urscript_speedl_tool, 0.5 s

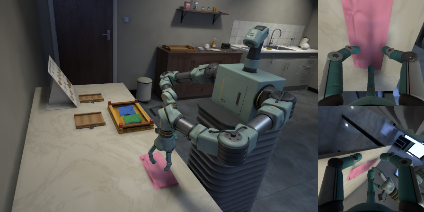R 158 623 968, 23 60 -76, 17 -80 -58, 50, tips 0 -33 147, 28 17 147, -28 16 147. L 74 638 759, 0 100 0, 61 0 79, 59, tips 0 38 146, 33 -19 147, -33 -19 146. Base. Camera 693, 4 43 90, 100 -9 0

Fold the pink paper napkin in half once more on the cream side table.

speedl(in_tool([0.001, 0.000, 0.001, 0.00, 0.00, 0.00]), a=5) # right
rq_move(166) # right
set_thumb([0.000, 0.000, 0.000]) # right
set_index([0.000, 0.000, 0.000]) # right
set_middle([0.000, 0.000, 0.000]) # right
speedl(in_tool([-0.005, -0.005, 0.031, 0.00, 0.00, 0.02]), a=5) # left
rq_move(147) # left
set_thumb([0.000, 0.000, 0.000]) # left
set_index([0.000, 0.000, 0.000]) # left
set_middle([0.000, 0.000, 0.000]) # left
set_base([0.000, 0.000, 0.000])
